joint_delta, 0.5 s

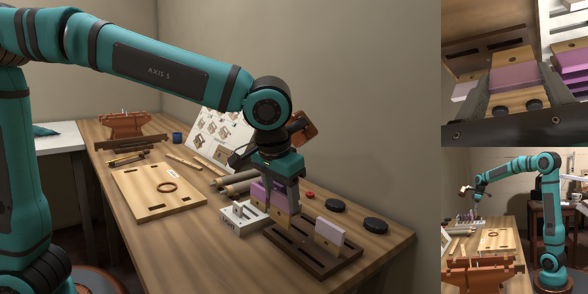R joints 24 -1 107 12 61 -45, 649 -219 106, 27 8 -96, -27 96 0, 61. Camera 371 -659 386, 28 91 -31, 96 -29 2

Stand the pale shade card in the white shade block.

R429443553480490578491
